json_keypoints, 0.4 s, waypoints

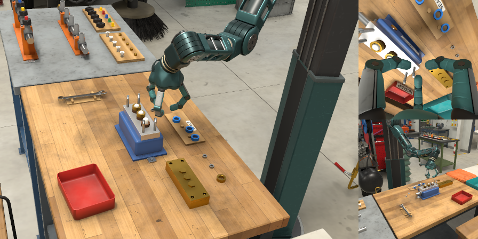R 458 275 135, 0 0 -100, -60 80 0, 34, tips 0 -25 136, 22 12 136, -22 13 136. Base. Camera 582 1321 807, -14 -82 -55, -99 10 9
{"arm": {"points": [457.7, 274.7, 254.5, 474.1, 253.7, 134.5, 441.8, 296.4, 134.6], "thumb": [0.0, -25.1, 136.4], "index": [21.6, 12.5, 136.3], "middle": [-21.9, 12.6, 136.3]}, "base": [0.0, 0.0, 0.000]}

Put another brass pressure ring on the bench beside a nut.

{"arm": {"points": [521.6, 218.2, 259.5, 532.0, 193.3, 139.6, 512.6, 242.7, 139.4], "thumb": [0.0, -25.3, 136.5], "index": [21.3, 12.0, 135.6], "middle": [-22.2, 12.2, 136.3]}, "base": [0.0, 0.0, -0.001]}
